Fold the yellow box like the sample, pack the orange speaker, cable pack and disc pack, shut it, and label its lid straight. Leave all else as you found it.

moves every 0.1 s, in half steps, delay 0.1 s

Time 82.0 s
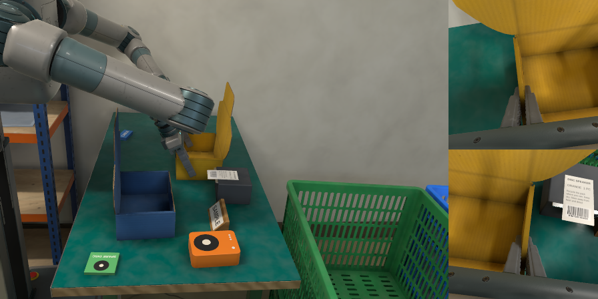C525 R486668550545589505512500401009e484580472 L479666606545589506512500401009e402579668

R498498501500500500519
R498496501
hold
R498488501
R498456499
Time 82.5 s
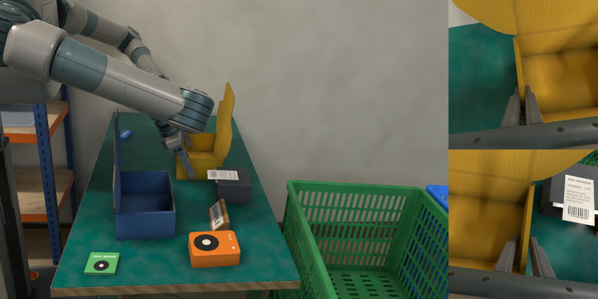C525 R486668551545589505512500401028e484580472 L479666606545589506513500401008e402579667

R499418498
R499380498
R499366502500498500497
R500378525501490504500
R504404553500482508494
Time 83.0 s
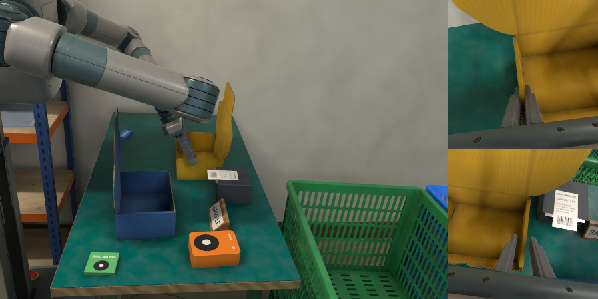C525 R486653551545589506512500401025e487571471 L479666606545589506513500401008e402579667

R505444588502470514500
R507474612503462518495
R507494627503456520500
R508500632503454520495
R506502633504452522500
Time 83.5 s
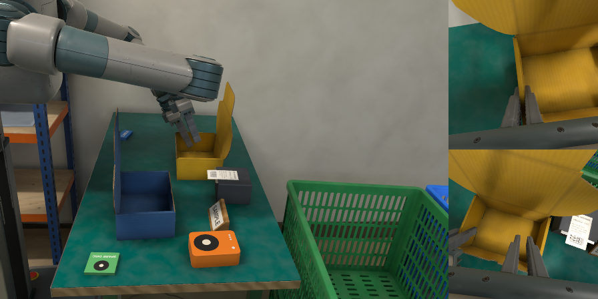C525 R487641567534593514531503405014e488561478 L479666606545589506513500401008e402579667

R506504633504452522500
R506504633506452521500
R505508629506454521492
R505522612505460519500 L498506499
R503540590504468515500 L499510498
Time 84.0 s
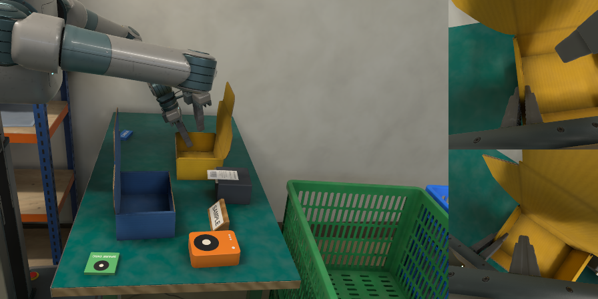C525 R489642594514596523559511420000e483562495 L479666606545589506513500401009e402579667

R502552555505478509500 L498512494
R501554527 L499514490
R502542508502496499500 L499514488
hold
hold
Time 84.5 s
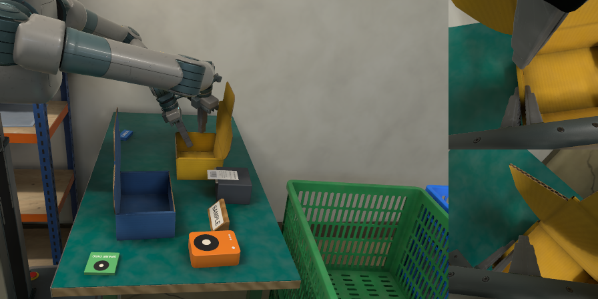C525 R490651606503596526569517430000e477569505 L479666606545589506513500401009e402579667

R499502496
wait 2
R499512496 L499516490
R500522494
R500532492 L499518490
R499542490
